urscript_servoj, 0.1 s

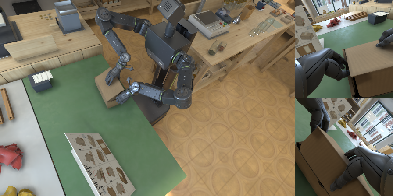R joints 110 31 -126 133 36 -70 112, 447 -70 120, 14 1 -99, 98 12 14, 81, tips 14 -12 103, 17 89 104, 3 89 106, -10 85 104, -23 88 85. L joints 101 41 -121 119 47 -44 111, 485 56 100, -10 -42 -90, -99 -1 11, 15, tips 13 -27 104, 17 -58 107, 3 -52 106, -11 -52 102, -23 -54 92. Torso joints 692. Base. Camera 822 521 1036, -45 -31 -84, -75 64 16
servoj([1.9138, 0.5452, -2.2004, 2.3274, 0.6324, -1.2292, 1.9630]) # right
rq_move(0) # right
set_thumb([0.014, -0.012, 0.103]) # right
set_index([0.017, 0.089, 0.104]) # right
set_middle([0.003, 0.089, 0.106]) # right
set_ring([-0.010, 0.085, 0.104]) # right
set_little([-0.023, 0.088, 0.085]) # right
servoj([1.7672, 0.7097, -2.1042, 2.0823, 0.8214, -0.7649, 1.9388]) # left
rq_move(207) # left
set_thumb([0.013, -0.027, 0.104]) # left
set_index([0.017, -0.058, 0.107]) # left
set_middle([0.003, -0.052, 0.106]) # left
set_ring([-0.011, -0.052, 0.102]) # left
set_little([-0.023, -0.054, 0.092]) # left
set_torso([0.692])
set_base([0.000, 0.000, 0.0000])

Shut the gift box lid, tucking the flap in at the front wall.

servoj([1.9075, 0.5428, -2.2050, 2.3097, 0.6693, -1.1954, 1.9380]) # right
rq_move(23) # right
set_thumb([0.013, -0.011, 0.104]) # right
set_index([0.019, 0.069, 0.109]) # right
set_middle([0.005, 0.073, 0.107]) # right
set_ring([-0.010, 0.082, 0.105]) # right
servoj([1.7626, 0.7038, -2.1076, 2.0721, 0.8284, -0.7619, 1.9353]) # left
rq_move(191) # left
set_thumb([0.012, -0.027, 0.105]) # left
set_index([0.017, -0.068, 0.108]) # left
set_middle([0.003, -0.051, 0.106]) # left
